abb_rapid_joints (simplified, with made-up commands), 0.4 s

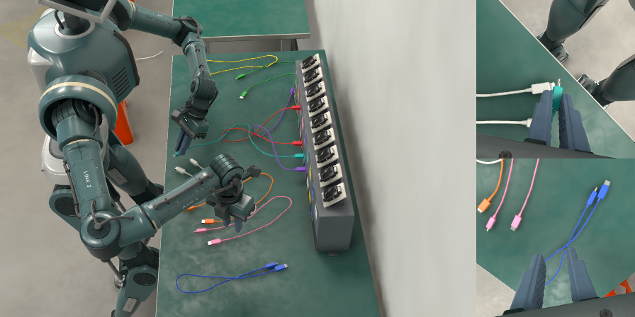R joints 38 71 -35 110 79 -96 -25, 405 -371 177, 4 6 -100, 83 -56 0, 24. L joints 51 27 -81 113 80 -81 -65, 253 2 69, -39 -27 -88, -57 82 0, 9. Torso joints 445. Base. Camera 422 -1351 1427, 0 69 -72, 100 -3 -2
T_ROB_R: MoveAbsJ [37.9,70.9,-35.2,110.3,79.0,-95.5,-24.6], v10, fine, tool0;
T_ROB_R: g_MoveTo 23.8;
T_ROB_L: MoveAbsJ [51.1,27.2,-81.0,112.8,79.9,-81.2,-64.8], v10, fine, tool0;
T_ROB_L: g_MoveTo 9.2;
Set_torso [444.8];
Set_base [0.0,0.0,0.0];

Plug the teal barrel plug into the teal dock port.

T_ROB_L: MoveAbsJ [51.4,28.0,-76.2,108.6,78.6,-77.5,-53.6], v150, fine, tool0;
T_ROB_L: g_MoveTo 0.5;
